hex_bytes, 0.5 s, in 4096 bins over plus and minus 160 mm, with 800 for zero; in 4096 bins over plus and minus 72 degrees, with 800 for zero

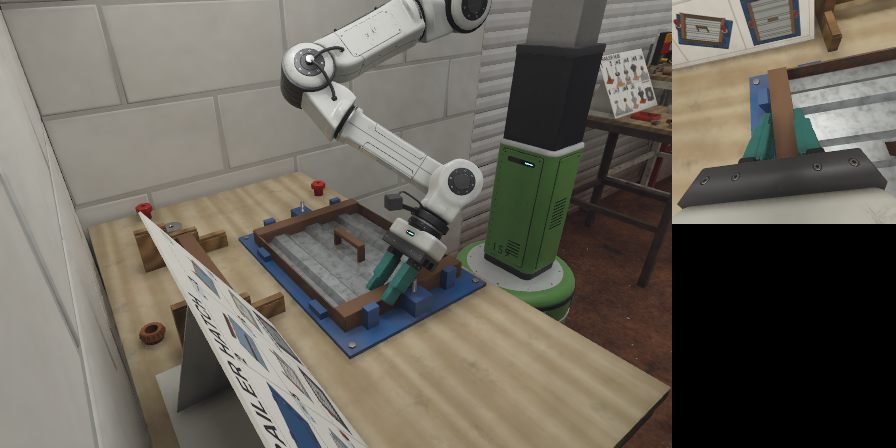R 63 448 583, -59 71 -39, -55 0 83, 30. Base. Camera 493, -2 48 88, 100 4 0

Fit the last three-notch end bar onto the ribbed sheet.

800800800800800800862800800800
